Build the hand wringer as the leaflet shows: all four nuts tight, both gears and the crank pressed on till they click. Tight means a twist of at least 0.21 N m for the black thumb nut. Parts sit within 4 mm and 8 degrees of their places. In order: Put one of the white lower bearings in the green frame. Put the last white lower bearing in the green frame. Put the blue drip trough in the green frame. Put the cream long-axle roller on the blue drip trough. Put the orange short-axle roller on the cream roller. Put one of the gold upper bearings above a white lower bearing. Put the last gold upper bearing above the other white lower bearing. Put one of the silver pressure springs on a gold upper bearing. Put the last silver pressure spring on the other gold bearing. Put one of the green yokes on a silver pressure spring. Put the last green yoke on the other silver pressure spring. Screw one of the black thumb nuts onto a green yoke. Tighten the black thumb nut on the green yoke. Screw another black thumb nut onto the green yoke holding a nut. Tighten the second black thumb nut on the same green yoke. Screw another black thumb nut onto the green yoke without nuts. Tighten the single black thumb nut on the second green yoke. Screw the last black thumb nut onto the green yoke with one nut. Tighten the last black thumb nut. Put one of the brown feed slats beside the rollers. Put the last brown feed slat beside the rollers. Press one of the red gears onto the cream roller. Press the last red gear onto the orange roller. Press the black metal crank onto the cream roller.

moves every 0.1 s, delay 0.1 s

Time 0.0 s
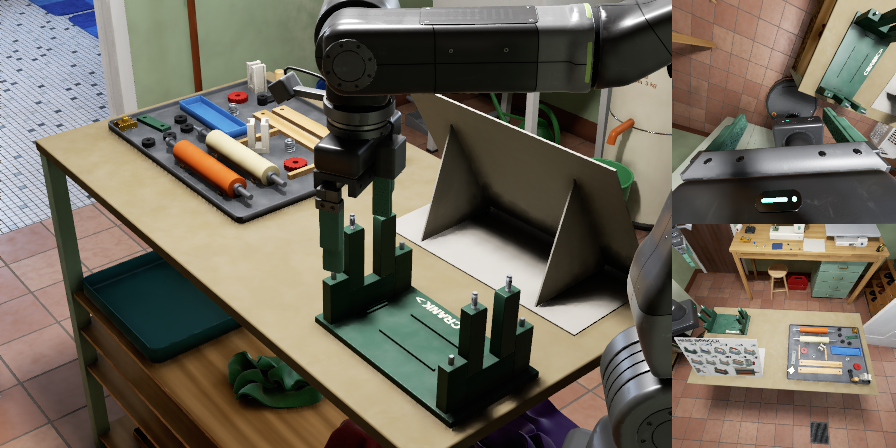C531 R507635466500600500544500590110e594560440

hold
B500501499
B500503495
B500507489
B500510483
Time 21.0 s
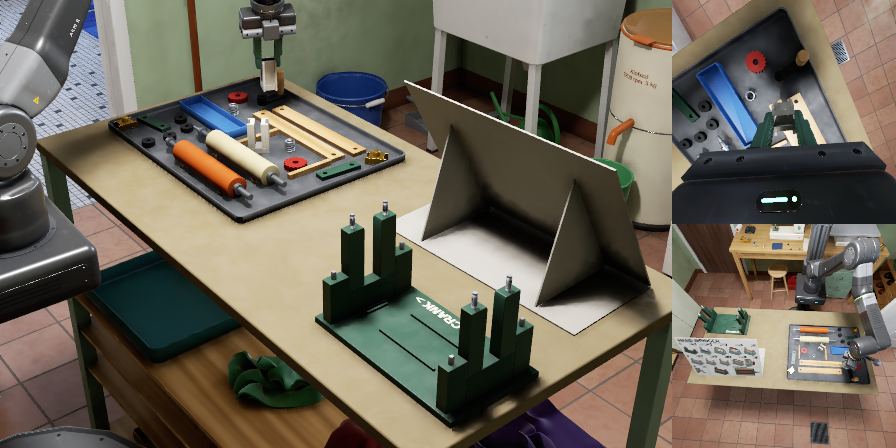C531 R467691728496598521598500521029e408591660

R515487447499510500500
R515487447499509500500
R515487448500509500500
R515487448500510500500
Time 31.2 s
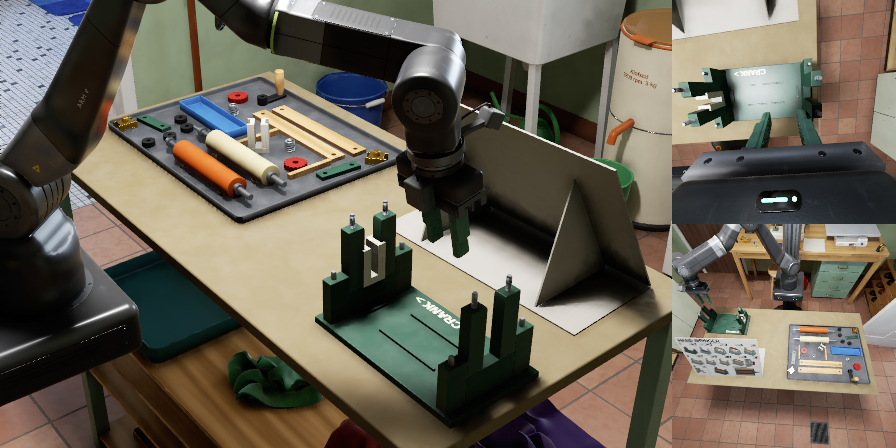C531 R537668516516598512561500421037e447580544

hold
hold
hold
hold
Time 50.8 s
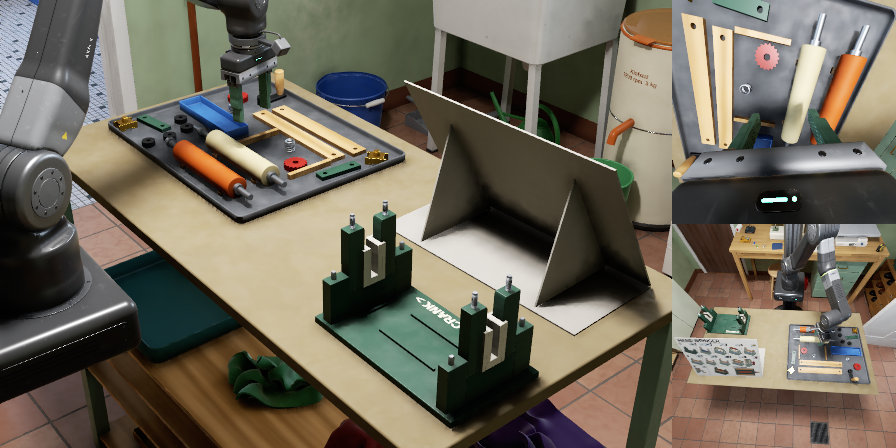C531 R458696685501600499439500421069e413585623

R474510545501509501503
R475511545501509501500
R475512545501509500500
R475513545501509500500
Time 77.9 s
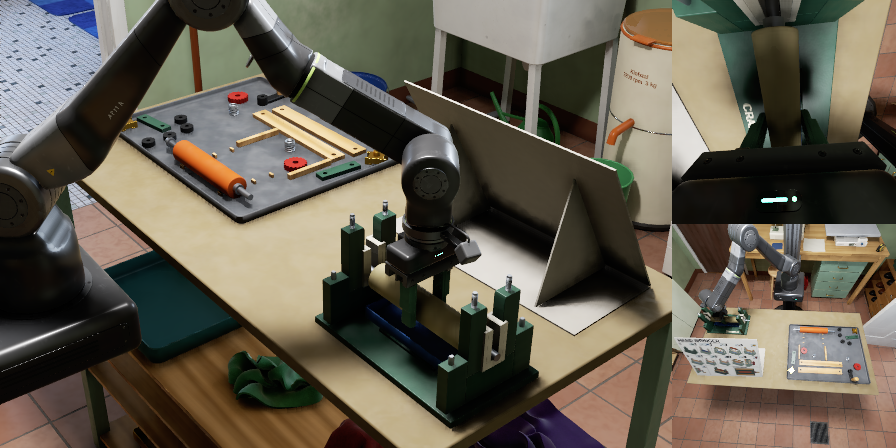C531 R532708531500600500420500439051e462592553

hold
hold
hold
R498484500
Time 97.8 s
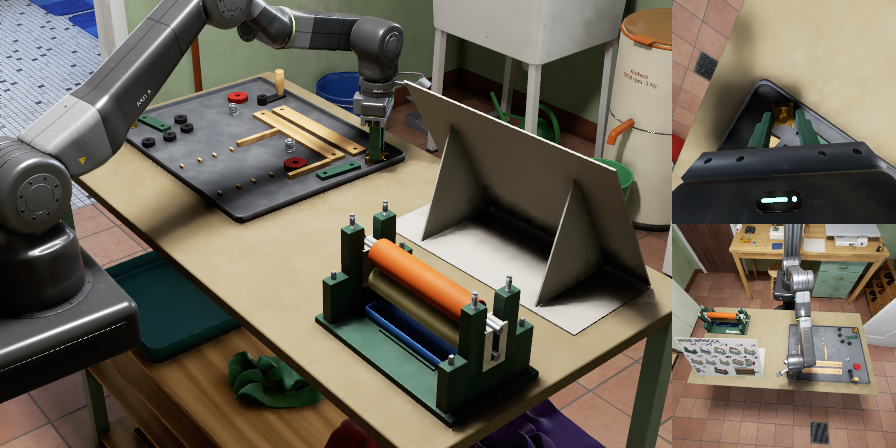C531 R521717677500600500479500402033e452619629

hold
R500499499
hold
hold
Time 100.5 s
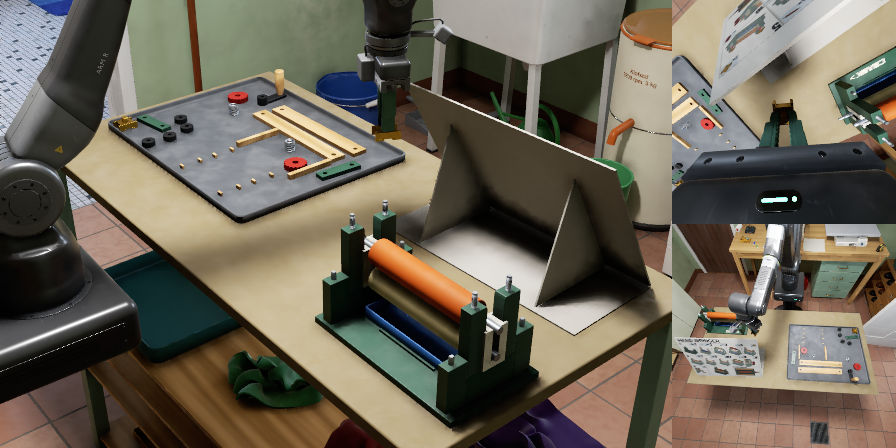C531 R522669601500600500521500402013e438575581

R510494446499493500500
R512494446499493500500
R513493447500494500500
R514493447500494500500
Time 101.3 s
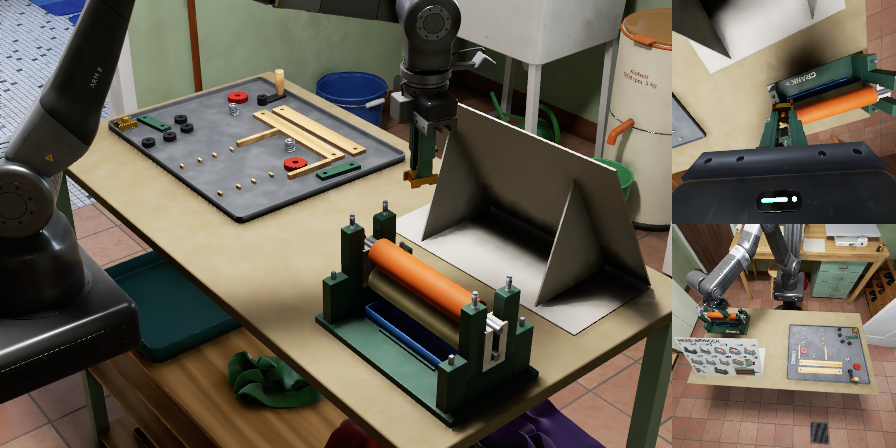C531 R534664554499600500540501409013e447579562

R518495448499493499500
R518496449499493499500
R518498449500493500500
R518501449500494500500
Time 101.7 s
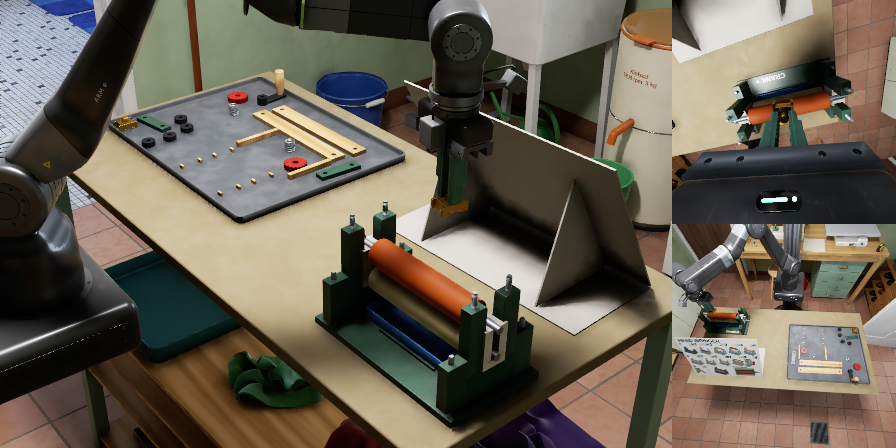C531 R542662531500600500550500413013e455585553

R518507450500494499500
R517513453500494499500
R513521463499494500500
R508526476499495500500
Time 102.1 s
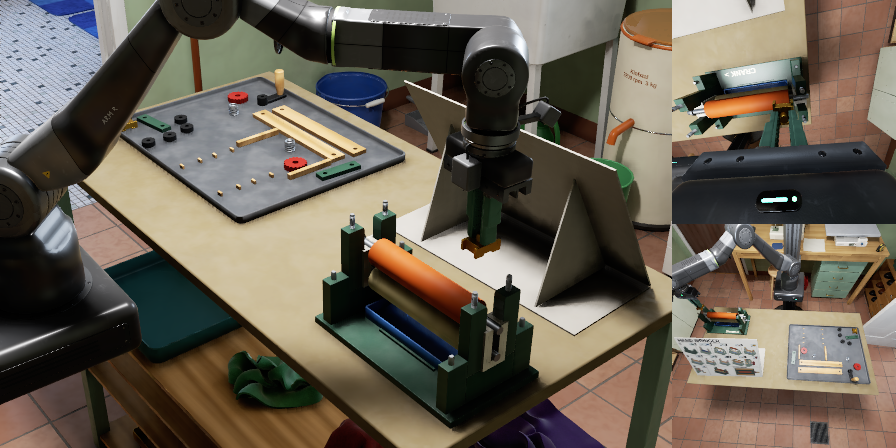C531 R550669508499600500559501419013e465596542

R503522490
R499514497500499499500
R498505500
hold
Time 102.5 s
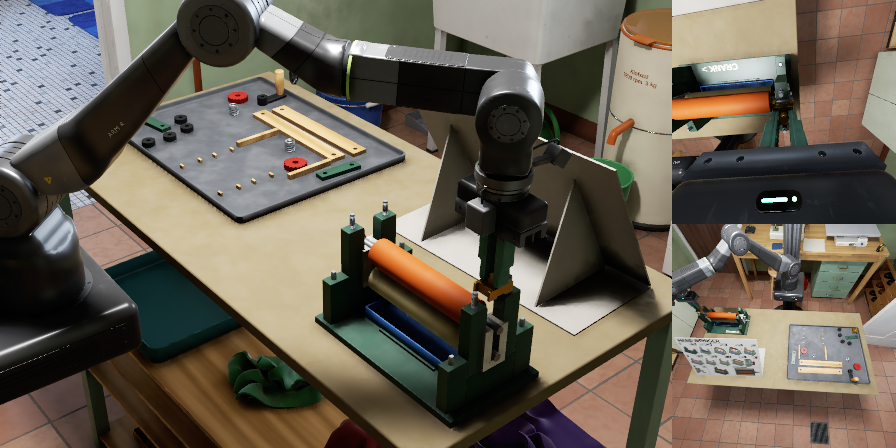C531 R551676505500600500561500421013e467599541

hold
hold
R498499501
R498499502
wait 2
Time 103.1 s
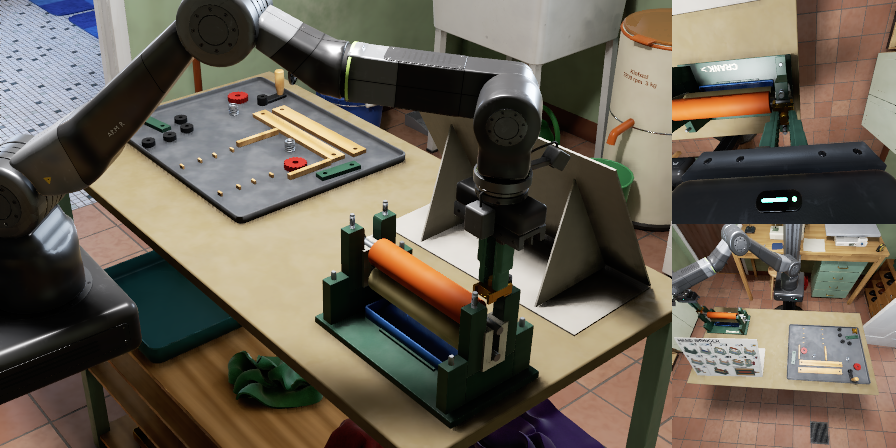C531 R551676506500600500561500421013e467599541

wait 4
R498501500
R498504500
R498506500
R499507500
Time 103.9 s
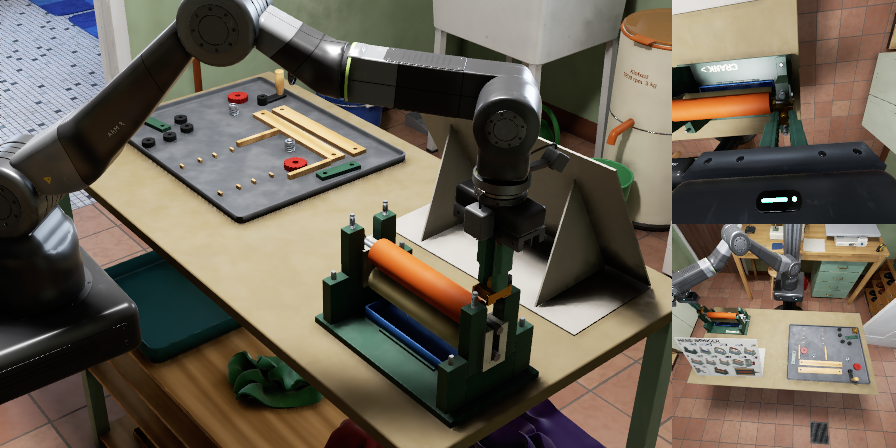C531 R551678506500600500561500421013e467599541

R499510500
R499513500
R498515500
R498515501
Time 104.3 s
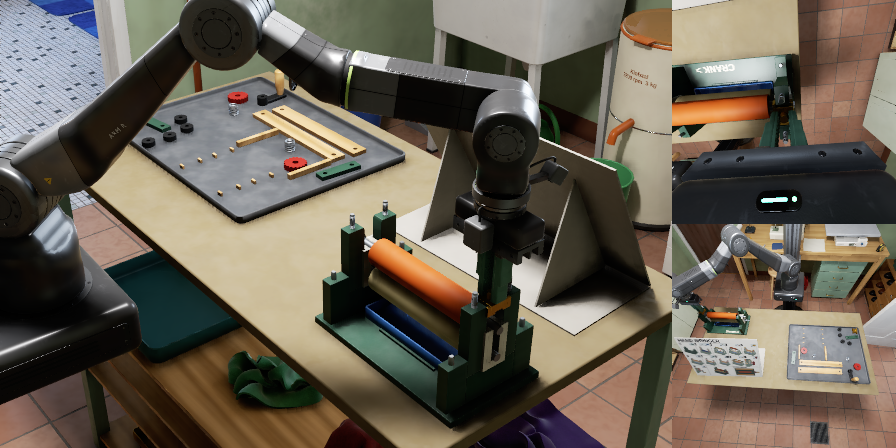C531 R551683506500600500561500421013e468601541

R498510501
R499505500
R498501500
hold
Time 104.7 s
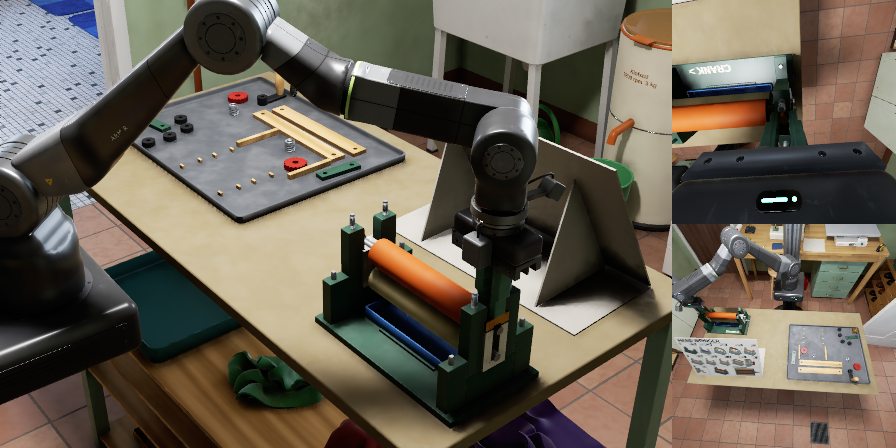C531 R551687506500600500561500421013e469602540

hold
hold
R499499500500500500510
R499499500500500500508
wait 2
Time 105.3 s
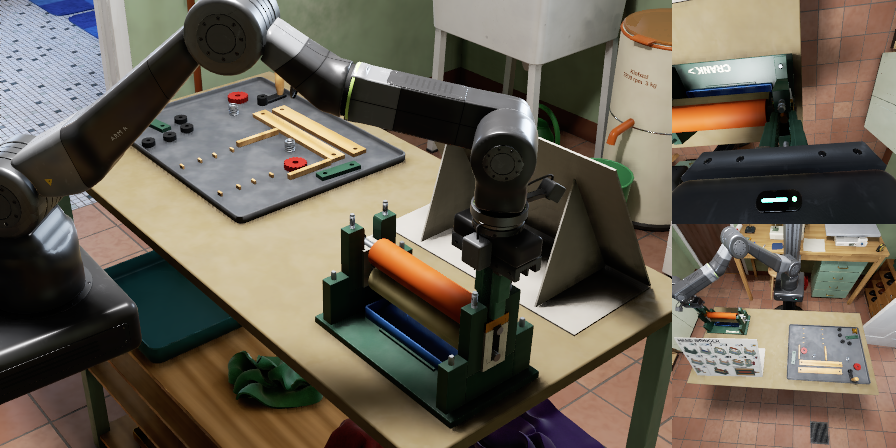C531 R551687506500600500561500421019e469602540

hold
hold
hold
hold
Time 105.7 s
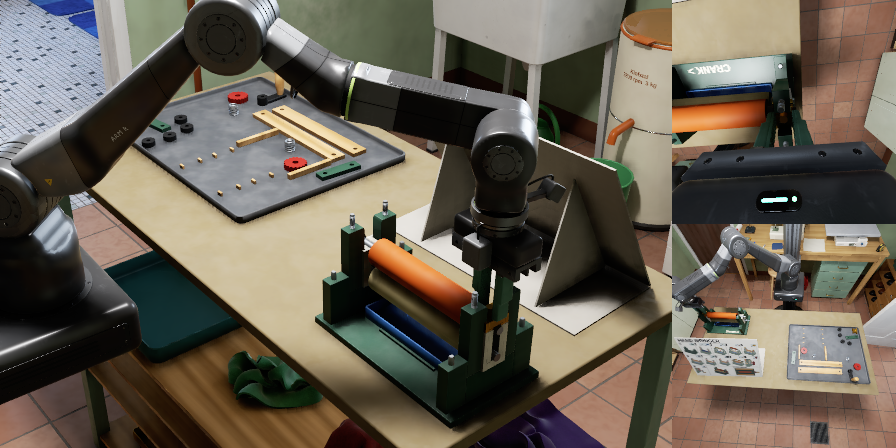C531 R551688506500600500561500421021e469602540

hold
hold
R498483501
R496468503
R487465515
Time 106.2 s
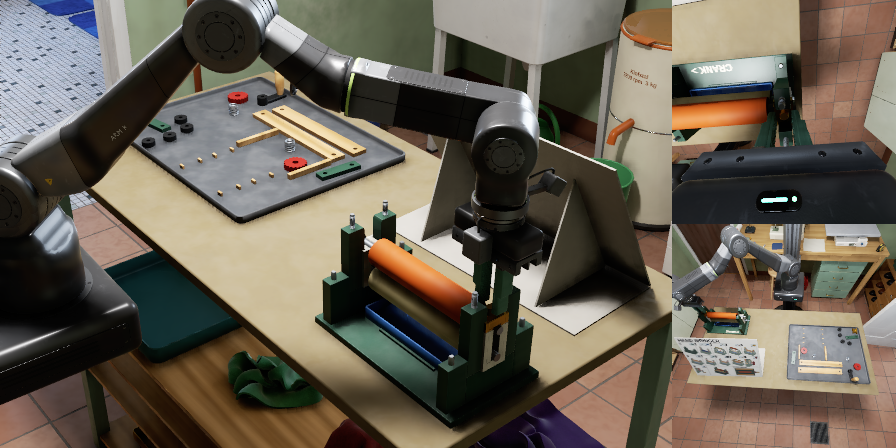C531 R550681506500600500561500421021e467599541

R476473529
R468484539
R465494542
R465500543
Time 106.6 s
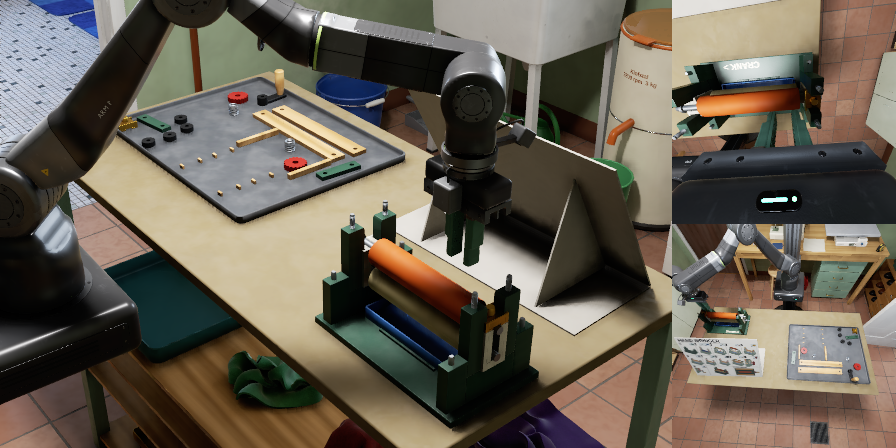C531 R539674522500600500561500421021e455585549

R465502543
R465503543
R465504543500500500503
R465505543
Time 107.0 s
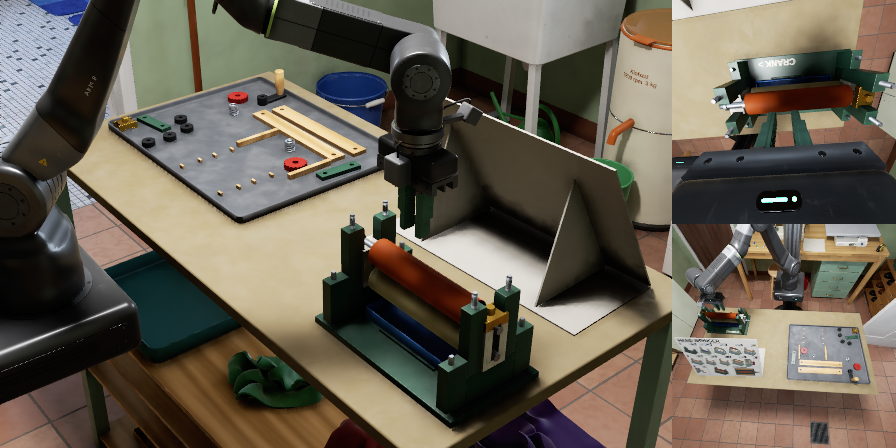C531 R525676541500600500561500421021e443576558

R464506543
R465506542
R465506542
R465506543
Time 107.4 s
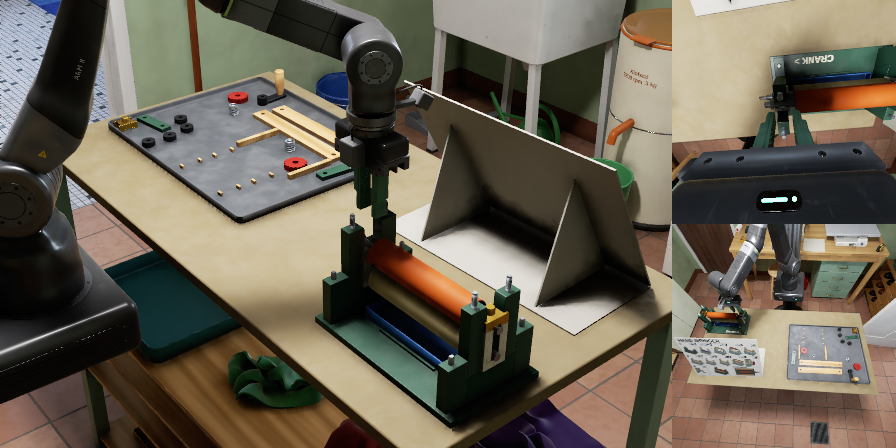C531 R510679560500600500561499421024e432570565

R465506543
R465506543
R465506543
R465506543501501501500
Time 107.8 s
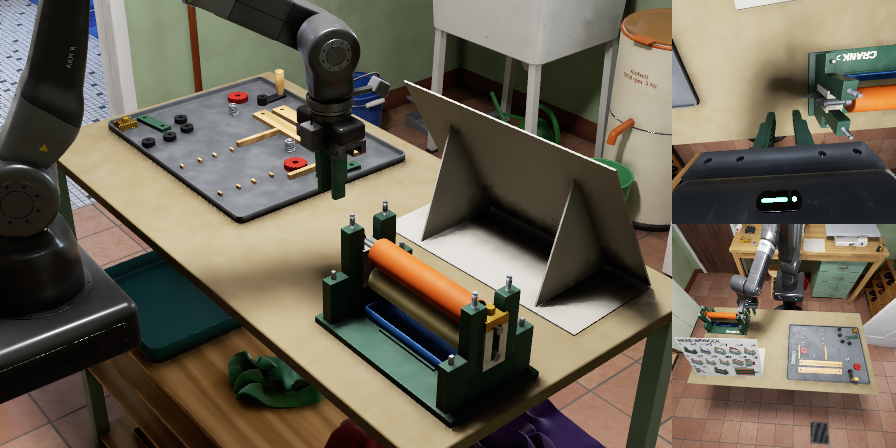C531 R496682579500600499561499421024e422567572

R465506542
R465506542
R466506543500500500503
R466507543
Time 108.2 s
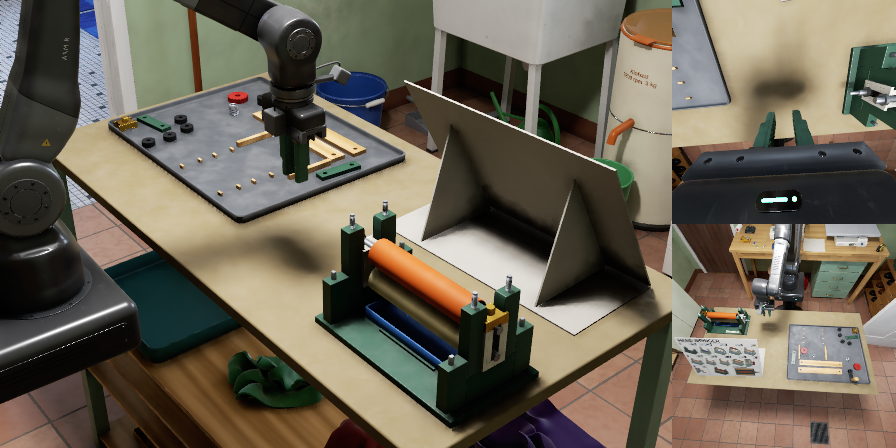C531 R481685598500600499560500420024e415565577

R466506543
R465506542
R466506543
R466507543
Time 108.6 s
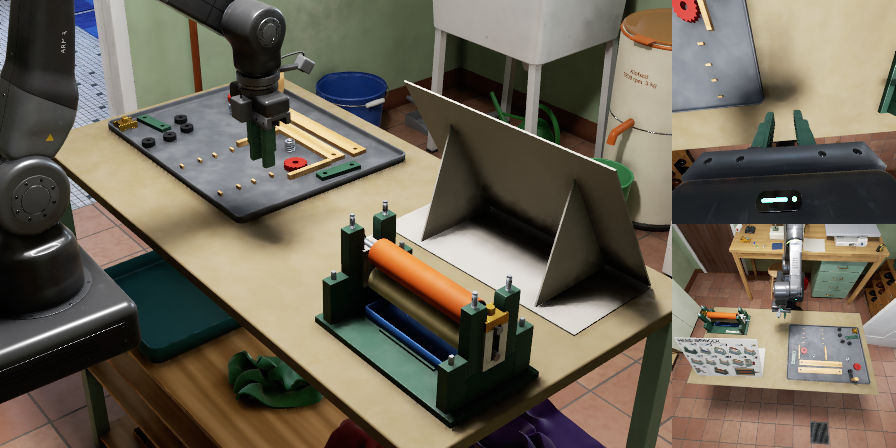C531 R467688617500600499560499420027e410565583

R466507543
R466506543
R467506543
R467507543
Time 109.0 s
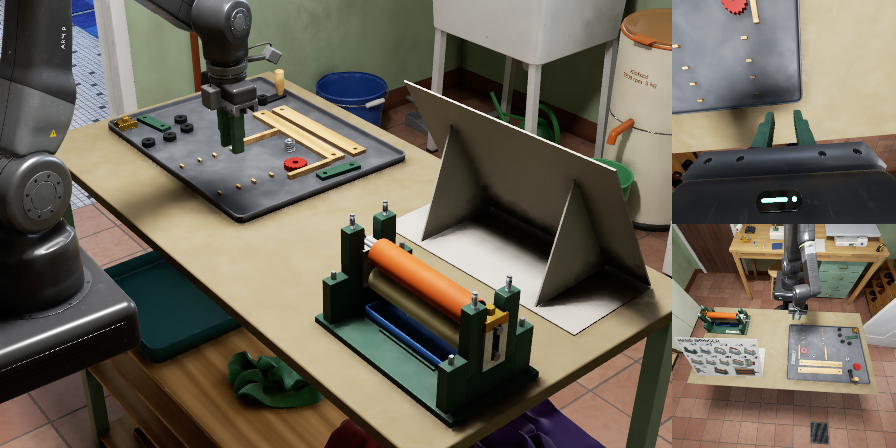C531 R453691636500600499560499420027e405566592

R466507543501501500500
R466506543
R466506542501500501503
R467507543
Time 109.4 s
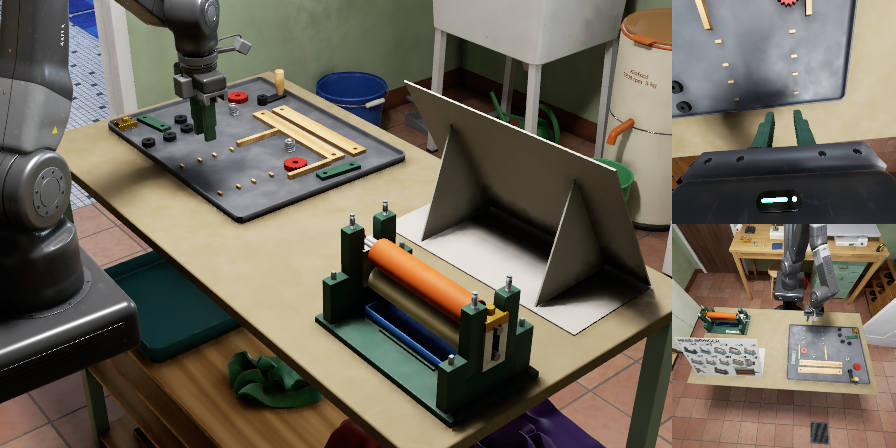C531 R438694655500600500559499419027e401569602

R467507543
R466506543
R466506542
R467507542
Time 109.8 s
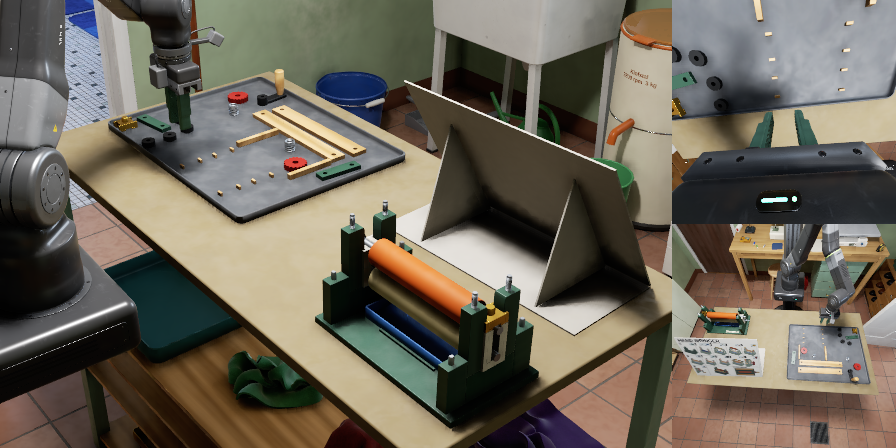C531 R424697674500600500559500420030e396575613

R467507542
R466506542
R466506542
R467507542
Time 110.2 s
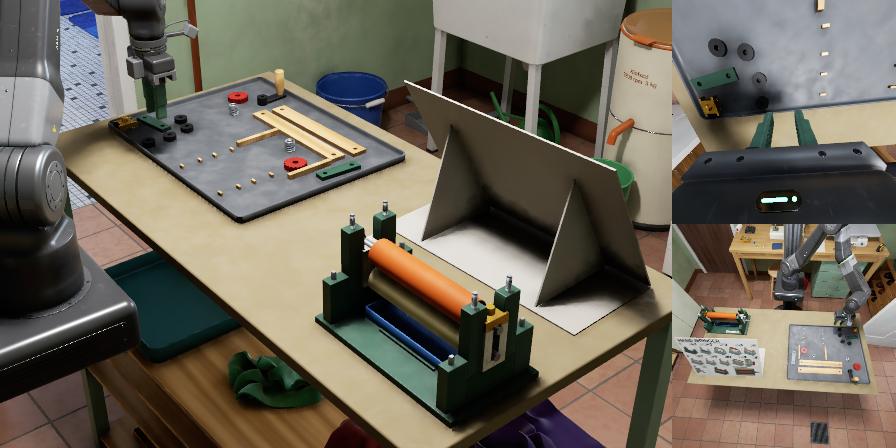C531 R409700694500600500559500420030e389582625

R467508541500501500503
R467509541
R467510540501500500500
R471511535
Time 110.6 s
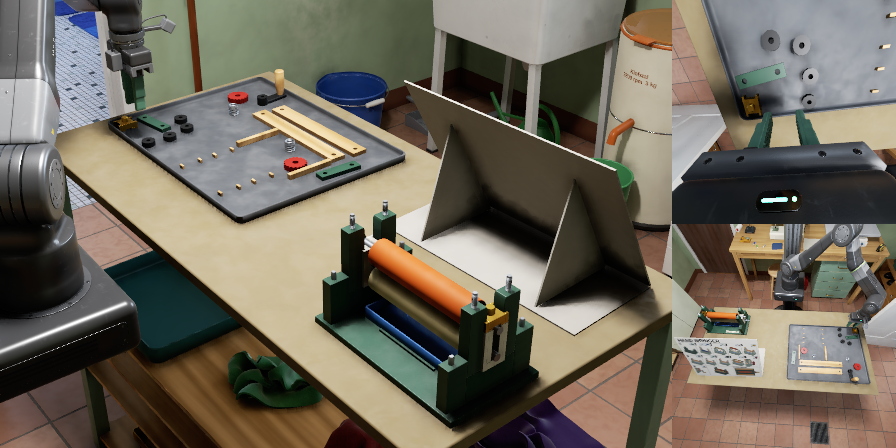C531 R395704712500600499559499419033e382593637

R477512527
R488512515
R496510505
R500505500
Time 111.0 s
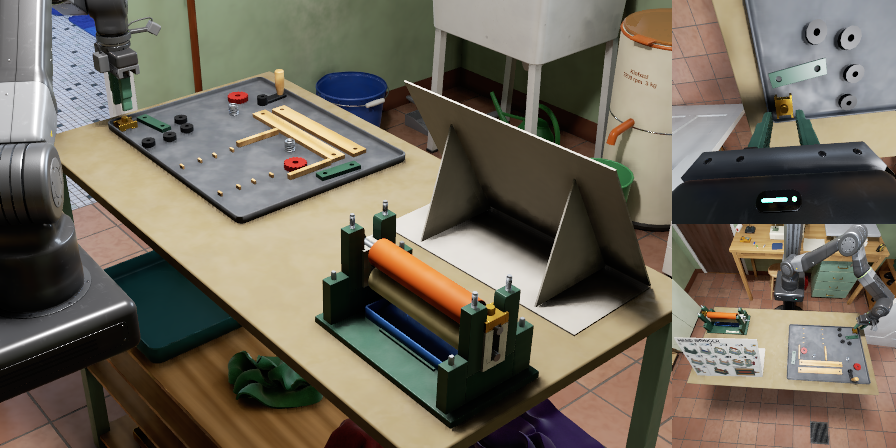C531 R389710721500600500559500419033e379600643

hold
hold
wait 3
R501499497
hold
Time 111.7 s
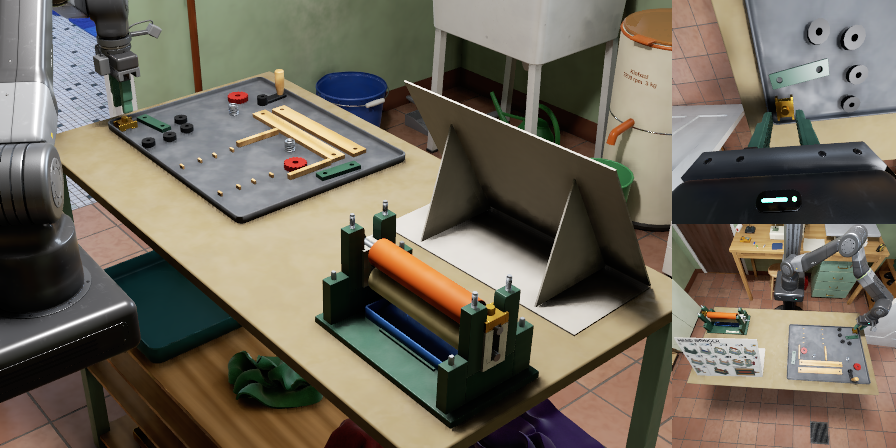C531 R389710721500600500559500419033e379600643

hold
hold
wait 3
R500509499
R500518499
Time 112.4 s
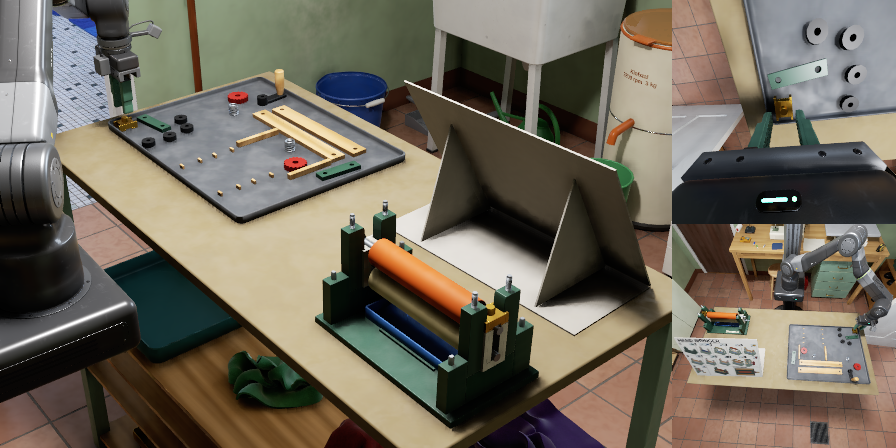C531 R389713720500600500559500419033e379601644

R500517499
R500508499
R500503498
hold
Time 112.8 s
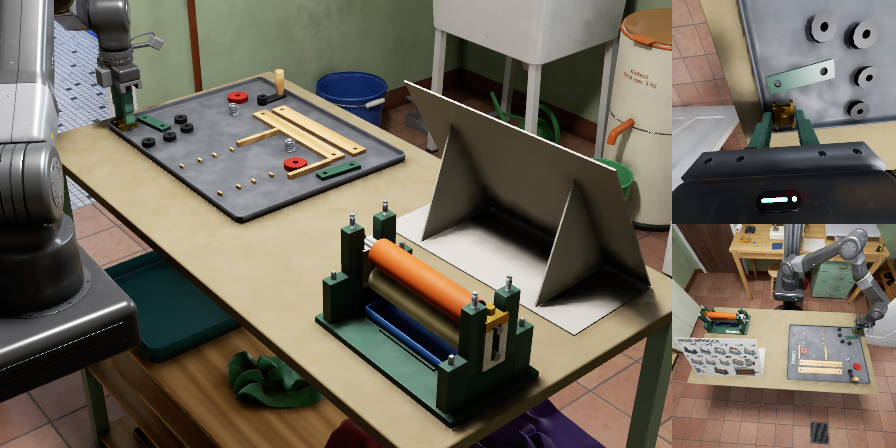C531 R389717720500600500559500419033e379604646

hold
R500499499500500500467
hold
hold
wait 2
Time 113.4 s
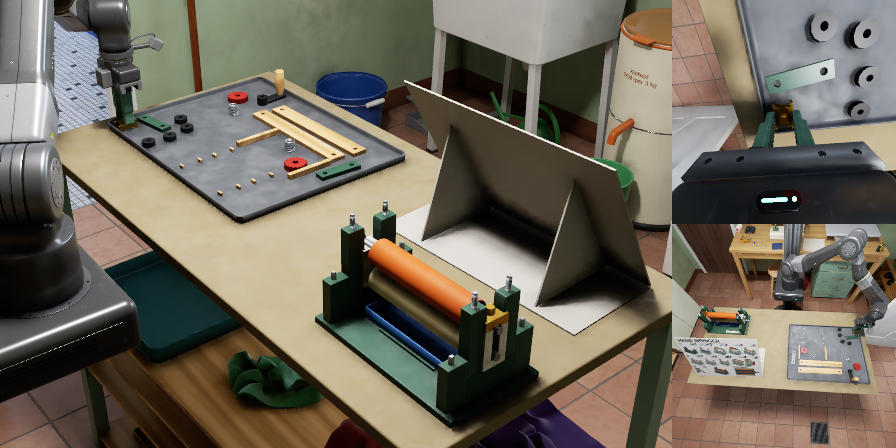C531 R389717720500600500559500419013e379604646

hold
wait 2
R501484497
R505469493
R515467479
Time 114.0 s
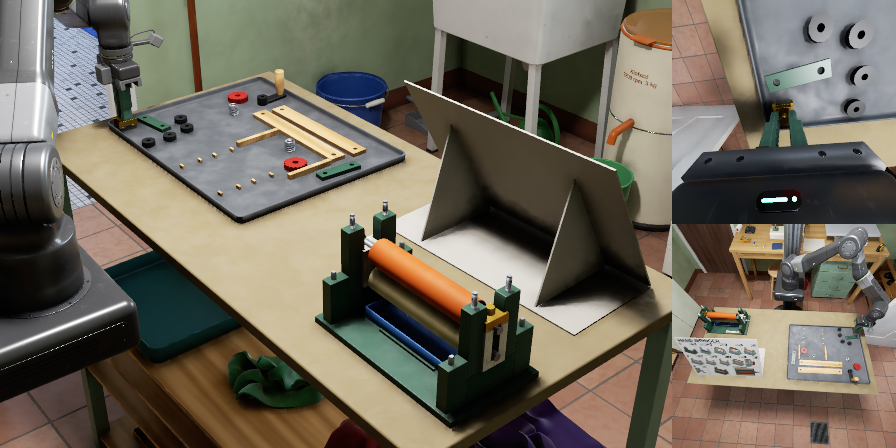C531 R390711719500600500559500419013e379600643

R526474466
R531478459
R532481458
R532484457
